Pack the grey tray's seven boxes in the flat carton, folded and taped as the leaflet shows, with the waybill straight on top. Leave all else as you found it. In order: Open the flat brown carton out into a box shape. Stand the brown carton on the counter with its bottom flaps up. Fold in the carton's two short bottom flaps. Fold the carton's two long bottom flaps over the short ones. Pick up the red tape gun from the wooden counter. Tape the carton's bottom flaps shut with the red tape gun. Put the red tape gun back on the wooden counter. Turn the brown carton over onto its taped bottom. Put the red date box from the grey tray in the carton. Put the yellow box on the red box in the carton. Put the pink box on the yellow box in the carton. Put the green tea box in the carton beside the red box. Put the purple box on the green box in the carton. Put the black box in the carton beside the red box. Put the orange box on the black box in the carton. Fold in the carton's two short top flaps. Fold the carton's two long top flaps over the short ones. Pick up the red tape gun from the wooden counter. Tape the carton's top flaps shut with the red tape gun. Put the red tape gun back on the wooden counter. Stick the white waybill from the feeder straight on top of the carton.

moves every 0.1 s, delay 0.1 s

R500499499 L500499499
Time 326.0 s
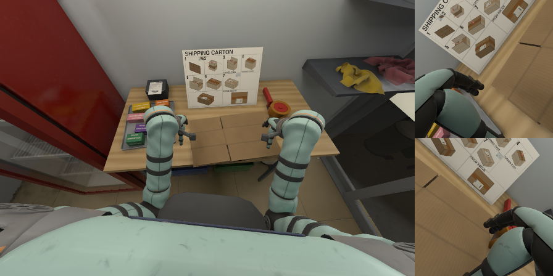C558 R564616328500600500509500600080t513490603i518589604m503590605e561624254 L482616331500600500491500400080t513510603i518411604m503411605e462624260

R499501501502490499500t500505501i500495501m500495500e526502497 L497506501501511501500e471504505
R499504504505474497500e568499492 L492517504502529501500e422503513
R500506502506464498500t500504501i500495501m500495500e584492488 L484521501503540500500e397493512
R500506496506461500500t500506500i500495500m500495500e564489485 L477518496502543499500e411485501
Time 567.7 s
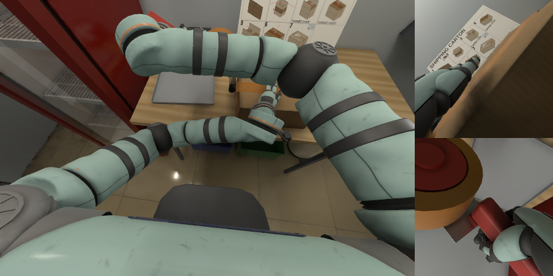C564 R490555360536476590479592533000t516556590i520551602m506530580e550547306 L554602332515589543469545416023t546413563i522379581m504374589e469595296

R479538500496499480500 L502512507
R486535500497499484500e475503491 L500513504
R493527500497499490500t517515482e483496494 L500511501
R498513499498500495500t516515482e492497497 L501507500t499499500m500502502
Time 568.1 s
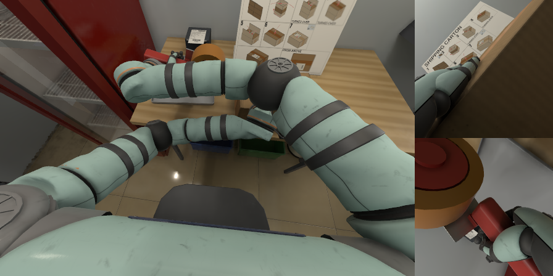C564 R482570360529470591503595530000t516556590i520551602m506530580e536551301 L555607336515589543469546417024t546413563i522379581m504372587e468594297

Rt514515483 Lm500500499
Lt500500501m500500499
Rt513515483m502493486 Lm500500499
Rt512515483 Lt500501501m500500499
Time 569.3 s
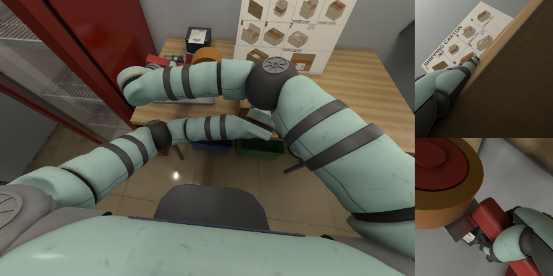C564 R482573361528470591506595529000t516556590i520551602m506530579e534550301 L556607336517589543469546417024t546412562i523379580m504371583e468594298

R512495499499498500500 Lt501501502i500501501m500500499
R515494499 Lm500500502
R514495499 Lm500500503
R514497499500500502500 Lt501501502i501502502
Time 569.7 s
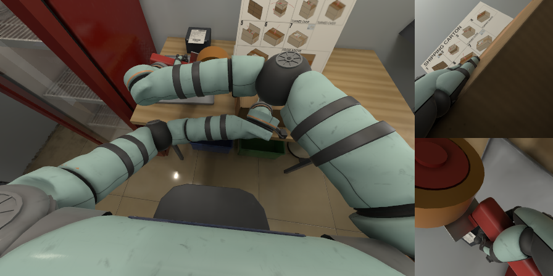C564 R486572361526471592504596529000t516556590i520551602m506530579e540549303 L556607336516589543469546417025t547412562i522379580m504371583e468594298

R515498499500500505500t513515483 Lm500502503
R516499499500501507500 Lm500503504
R516500499500501507500 Lt501501502i500502502m499501502
R511500499500500504500 Lt499501502
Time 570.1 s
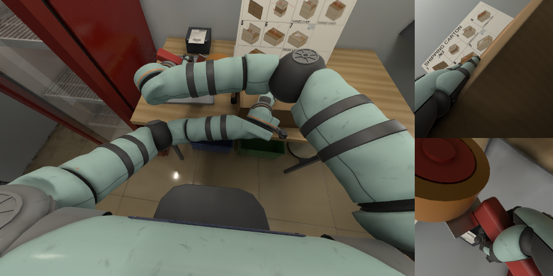C564 R491572360530473592493595530000t516556590i520551602m506530579e547549305 L556607336516589543470546417025t547413562i523379581m504371585e469594298

R506499500 Lm499501502
Li500502502
hold
R503497500500500497500 Li500503503m500501501
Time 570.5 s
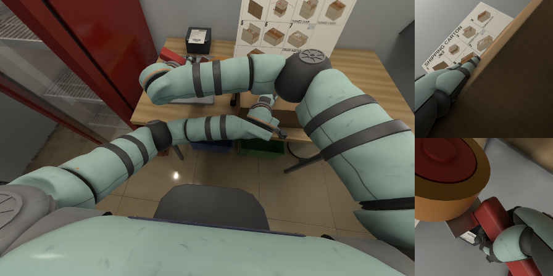C564 R493573360532474591489595530000t516556590i520552602m506530579e550550306 L556607336516589543469546417025t547413562i523379581m504370585e468594298

R511491499500499504500 Li500502502
R520483498501498513500
R526479498501497517500 Lm499501502
R527478498501497518500
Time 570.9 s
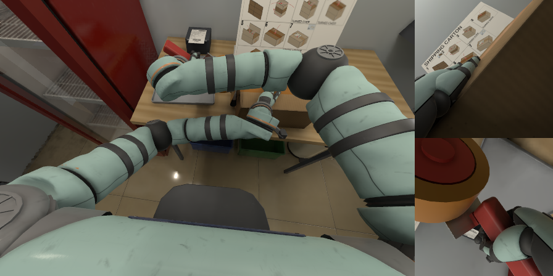C564 R497570360533477591477592531000t516556590i520551602m506530579e557549307 L556607336517589543469546417025t547413563i523380581m504370585e468594298

R527480498502499519500t514515483 Lt499500501i499502502
R527482498502500518500t513515483e536496497 Lm500503503
R525481498502500519500t512515483e534496496 Lm500504504
R521479497502500519500e530498495 L500505500i500501502m500503503
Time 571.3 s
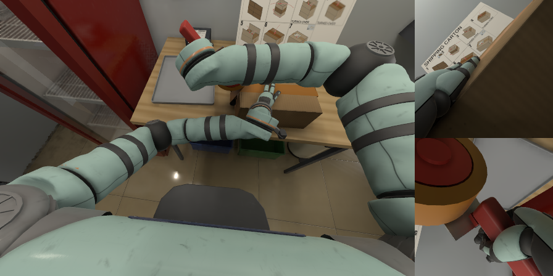C564 R510561359537486592447578533000t516556590i520551602m506530579e574548307 L556607336517589543469546417025t547413562i522380581m503371585e468594298

R505477499502501515500t511515483e511496498 Lm500501501
R486472502501501511500 L500504500i500502503m501502502
R487466501501501509500t512515483 L499491498t500501501i500503503
R500461499501501508500t513515483 L498475495t501501501i500503503e506495502
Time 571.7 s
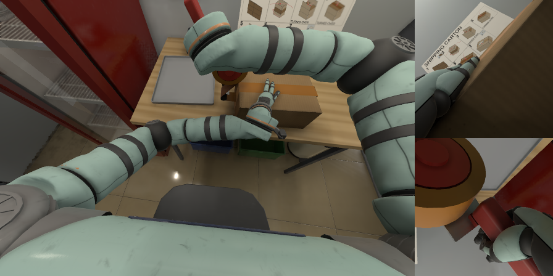C564 R510553359540492591432564535000t516556590i520551602m506530579e578546306 L555607336517589543469546417025t546412562i522379581m503371585e467594298

R509457498501501508500t512515483 L492463489i500500501m501500500e502497502
R510456496501500509500 L482461483t501500499i500498498m500499499e497503498
R509455495501500509500t511515483 L472464480e493510495
R508456496501501508500 L464467478e491514491
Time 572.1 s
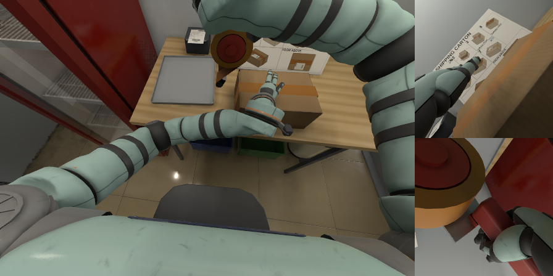C564 R513533358542497591423552537000t516556590i520551602m506530579e580538305 L549592330516589543469545417024t547413563i522380583m504372586e467594297

R508458498501501509500 L460469477e494516487
R508458499501500509500 L461470477e499516484
R506472499501500506500 L474480484e502511488
R502488498 L490492494
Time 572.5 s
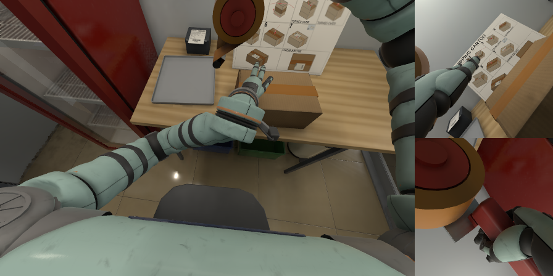C564 R517516358543501590417540538000t515556590i520551602m506530579e583530303 L534580322517589543469546417024t547413562i522380582m504372586e466601292

hold
hold
hold
hold
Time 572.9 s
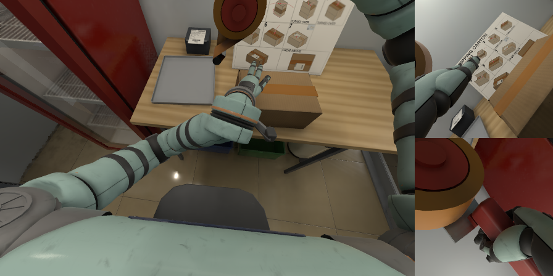C564 R517515358543501590416539539000t515556590i520551602m506530579e583529303 L533579321516589543469545416024t547413562i522380582m504372586e466602291

R499498497 L499498497
R498498496
L500499497
L500499498
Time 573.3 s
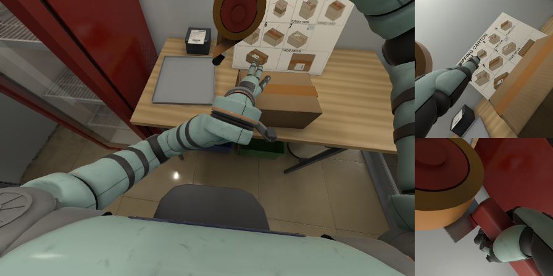C564 R517515357543501590417539539000t515556590i520551602m506530579e583529303 L533579321515589543469545416024t547413562i522380582m504372586e466602290

hold
hold
R518513503487502509500 L477494502499506501500e479501507
R537528506476504519500 L456489505497513502500e453495518
R543534504473504523500 L449487507496515503500e439487523
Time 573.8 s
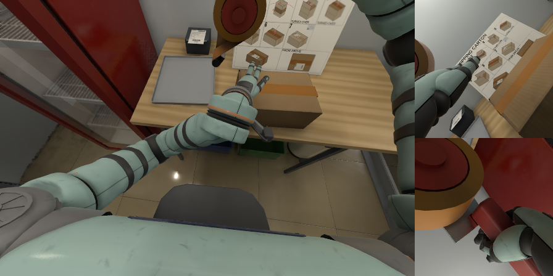C564 R520518358543511590415537537000t515556590i520551602m506530579e585531303 L529578321516590541466545417024t547413562i522380582m504372586e463603291

R543535499472505524500 L448486508496515503500e436483518
R542537492472506523500t513515483 L447485508497514503500m497497497e440486508
R540538484472506523500t515515483 L446483508497513503500m493488490e445489499
R539538477472506523500 L447482509497513502500m489478484e450490493
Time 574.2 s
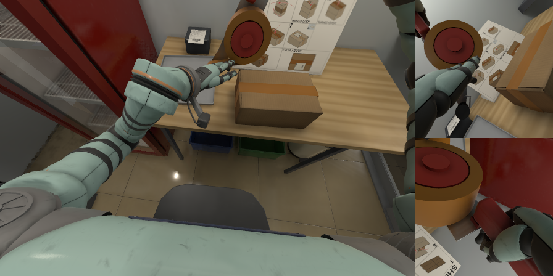C564 R539534358537558573407517534000t514557590i518552601m506530578e602540296 L507574323520593531444537426013t547413562i522380582m514394603e436597297

R537537472471504522500t516515482i499481493 L448482509497512501500m487473480e455490490
R536535468471503522500t517516481m502494487 L447484511497511502500m483474479e460491488
R536533465471501522500t518517481i500482494m502495488 L445486513497510503500i498501502m476481481e464490487
R534529463472504523500 L449487508496512503500m492492491e468487489
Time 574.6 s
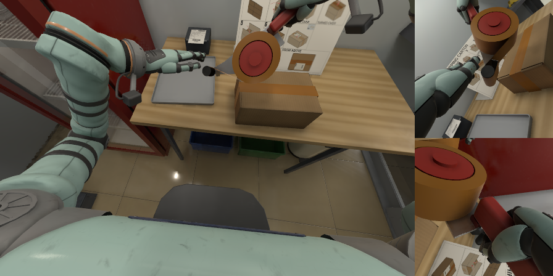C564 R553550350520587545411496546000t514554590i518551601m506528577e620550283 L487569326522595523428532438020t547413562i524379580m515382595e416593293

R530526464474507522500t516516481 L452488506496512503500m500502502e472486491
R517515477483504514500t517516481m502495487 L470492504497508501500m503503505e484490495
R505503491492501505500i496484492 L489496501i500499499m503503504
Lm502502502
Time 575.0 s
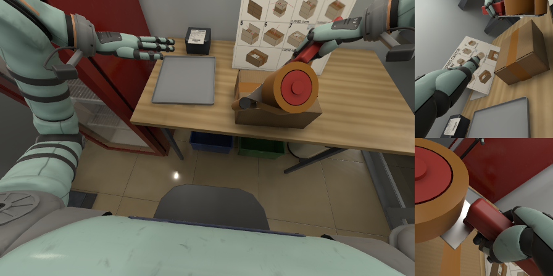C564 R566564333490599511419485556000t516555590i521549602m506529577e631556266 L466564330523596513416526452026t547413562i522379581m502369583e404588290

Lm501502502
R499498499498500501500t517516481m502494487
hold
R500497498 Lt502501501i500501501
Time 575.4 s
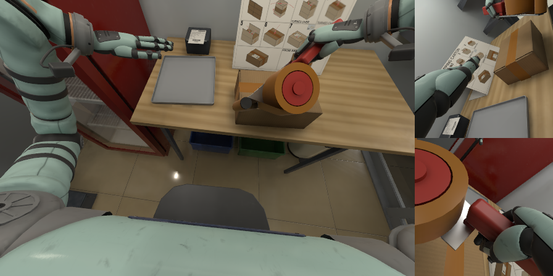C564 R566564333489599508419487557000t515556590i519549602m506529576e631555266 L466564330523597513416526452025t547413562i522378580m504371585e404588289

Lt515515510i499508509m500506506
R500497499499500501500 Lt518539525i497517516m500516513
Lt501564537i496524519m500526515
Lt466578535i496524515m500527513
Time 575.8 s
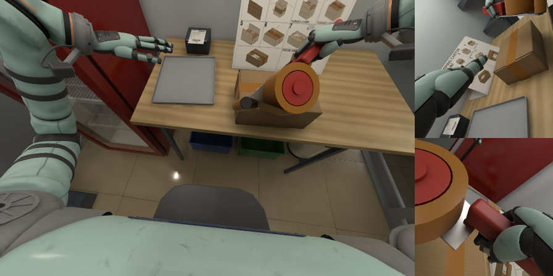C564 R566564333489599508419486557000t515556590i519549602m506529576e631555266 L466564330522597513416526452031t559425570i521385588m504377591e404588290

R499497498 Lt453565521i498516509m500520508
Lt459540506i499510504m500515504
Lt480519498i500505502
Lt493510497i500503501
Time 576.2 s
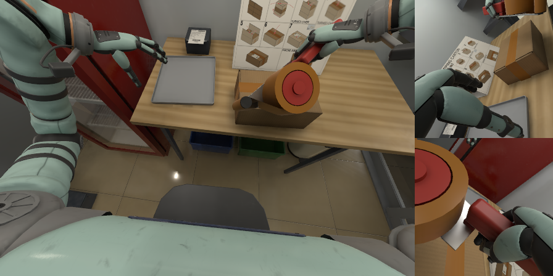C564 R566564333489599508419486557000t515556590i519549602m506529576e631555266 L466564330523597513416526452079t529497606i518407603m504403604e404588289

Lt495505499
hold
hold
hold
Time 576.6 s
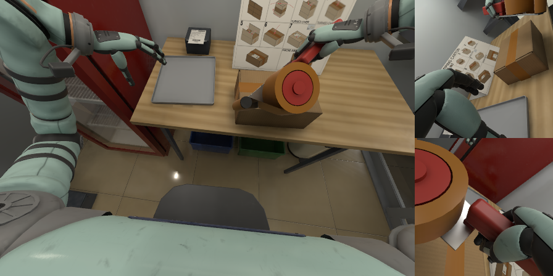C564 R566564333489599508419486557000t515556590i519549602m506529576e631555266 L466564330523597513416526451080t514511603i518411604m504410605e404588289

B501498501
B503491503
B506481507
B510472511
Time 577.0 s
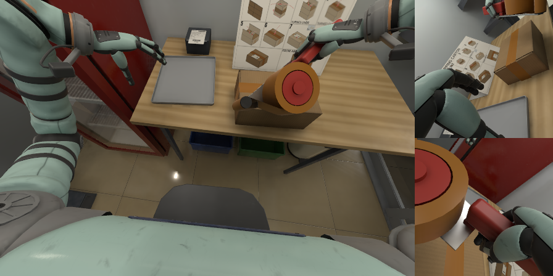C564 R567564333489599508419487557000t515556590i519549602m506529576e633555267 L466564330523596513417526452080t513511603i518411604m504410605e406588290

B514463514
B517455516
B519449519
B521444521
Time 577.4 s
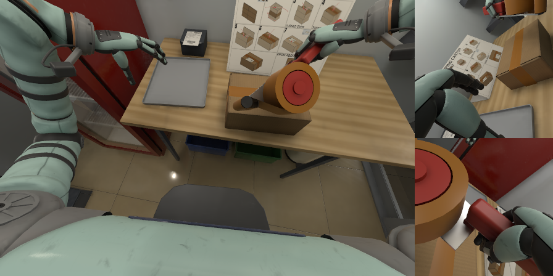C564 R567564333489599508419486557000t515556590i519549602m506529576e632556267 L466564330523597513416526452080t513511603i518411604m504410605e405588290

B522440522
B523438523
B523438523
B523440522
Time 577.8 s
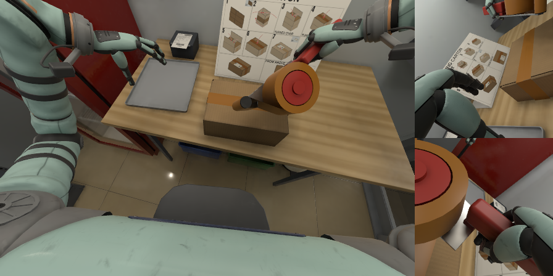C564 R566564333489599508419486557000t515556590i519549602m506529576e632555267 L466564330523597513416526452080t513511603i518411604m504410605e404588290

B522442521
R498497499499500501500 B520447519
B517453517
B514460515
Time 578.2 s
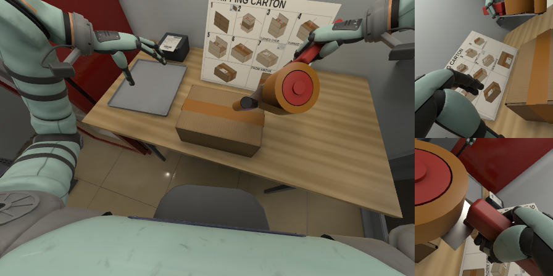C564 R566564333489599508419486557000t515556590i519549602m506529576e633555268 L466564330522597513416526451080t513511603i518411604m504410605e406588289

B512468512
B509477509
L496499499 B505487505
hold
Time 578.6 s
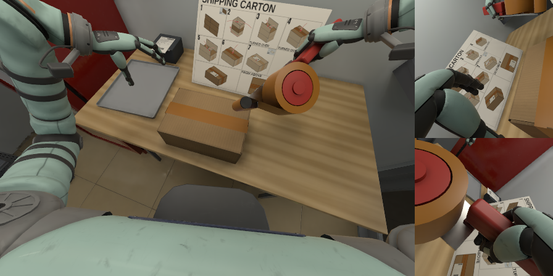C564 R566564333488599508419486557000t515556590i519549602m506529576e630555266 L465564330522597513416526451080t513511603i518411604m504410605e402588289

hold
hold
hold
hold
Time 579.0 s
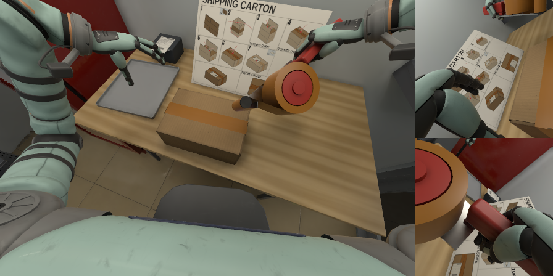C564 R566564333489599508419486557000t515556590i519549602m506529576e632555266 L466564330523597513417526452080t513511603i518411604m504410605e404588289

hold
hold
hold
R525502504498492498500
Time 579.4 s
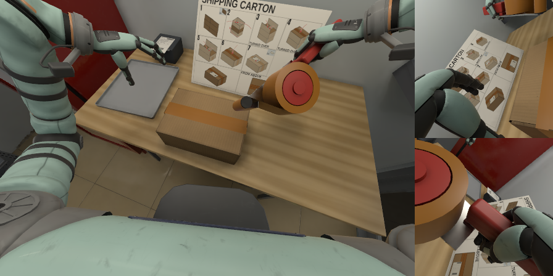C564 R566564333488599508419486557000t515556590i519549602m506529576e631556266 L466564330522597513416526451080t513511603i518411604m504410605e404588289

R553508510497483495500
R563511512497480495500
R561513512496481495500
R553520511497483495500
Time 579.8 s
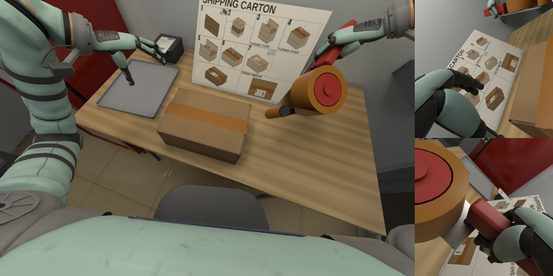C564 R585568337493600504408492539000t515556590i519549602m505529576e632556266 L466564330523597513416526451080t513511603i518411604m504410605e404588290

R542528508498486495500
R526537504498491496500
R512543501498496497500
R504546499
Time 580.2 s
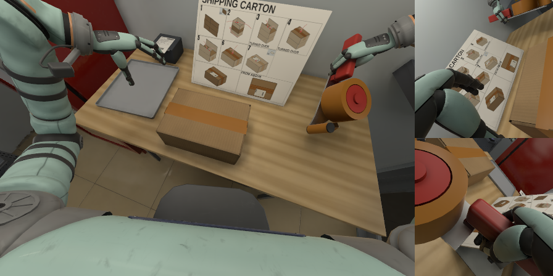C564 R603579341498600501402497521000t515556590i519549602m505529576e629559269 L466564330522597513416526451080t513511603i518411604m504410605e404588289

R501545499
R500545499
R499543498
R498533498
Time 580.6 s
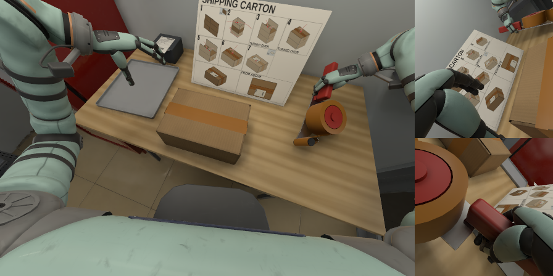C564 R605600341499600500402499519000t515556590i519549602m505529576e627570268 L466564330522597513416526451080t513511603i518411604m504410605e404588289

R498521498
R499514498
R499512498
R500507499
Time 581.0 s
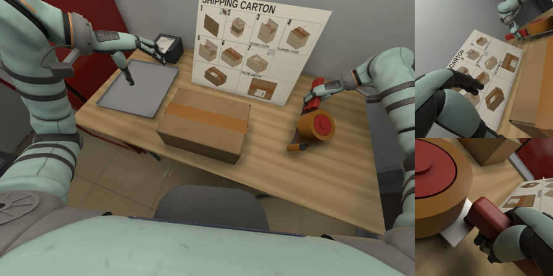C564 R605615341499600499402500519000t515556590i519549602m505529576e625576268 L466564330523597513416526451080t513511603i518411604m504410605e404588289

R500501499t518516481
Ri498484492m502494487
hold
Rt514506495i499497497m500500504
Rt506471515i500508499m499509513
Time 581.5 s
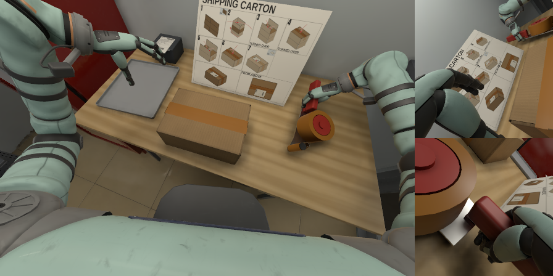C564 R605617341500600498402501519000t515556590i519549602m505529576e625576268 L466564330523597513416526451080t513511603i518411604m504410605e404588289

Rt507469513i499509498m499510512
Rt507466513i497509498m498511512
Rt508463513i497511499m498512512
Rt507462514i498518503m500513512
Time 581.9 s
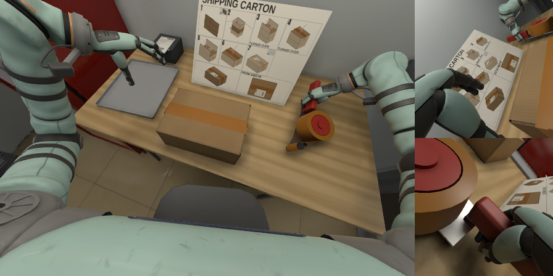C564 R605617341500600499402500519000t515553592i520552600m504532585e624576268 L466564330523597513416526451080t513511603i518411604m504410605e404588289

Rt505462514i496519503m499514511
Rt503461513i495519503m499515510
R499499499501500499500t494464499i497514500m500516508
Ri501506501m500517507
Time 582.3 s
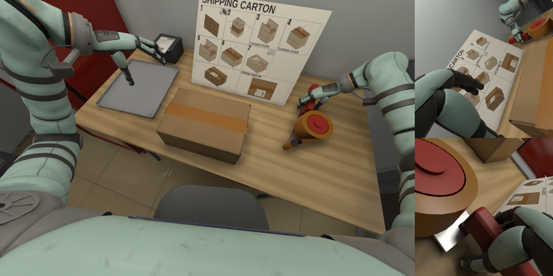C564 R605617341500600499402500519031t519516607i517571603m503548599e625577268 L466564330522597513416526451080t513511603i518411604m504410605e404588289

R500498499501500500500i502502501m501518506
Rt498492498i502497501m501519504
Rm500520502
Rt499500500i500498501m499513500
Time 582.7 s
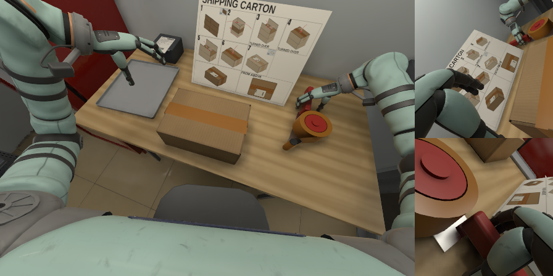C564 R605617341500600500402500519067t514493604i518575604m504571606e625577267 L466564330523597513416526451080t513511603i518411604m504410605e404588289

Rt499501500m499502499
Rm500495498
R500498500i500499501m500494499
hold
